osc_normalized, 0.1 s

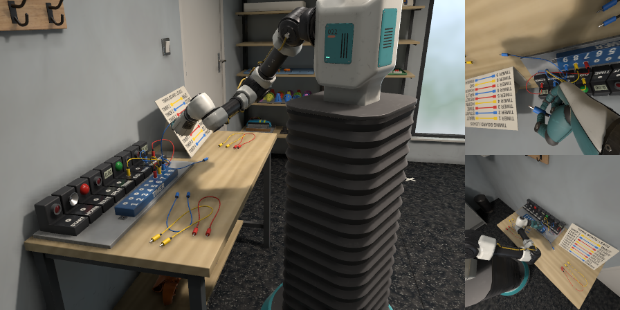R 199 -589 951, -37 -93 5, 28 -17 -95, 1, tips 18 33 107, 19 54 109, 7 45 63, -11 43 56, -22 42 51. Base. Camera 1054 544 1307, -66 -67 -34, -70 71 -3

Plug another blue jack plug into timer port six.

[0.017, 0.089, -0.070, 0.009, -0.115, 0.005, 1.00, 0.000, 0.000, 0.000, 0.000, 0.000, 0.000, 0.000, 0.000, 0.000, 0.000, 0.000, 0.000, 0.000, 0.000, 0.000, 0.000, 0.000, 0.000]
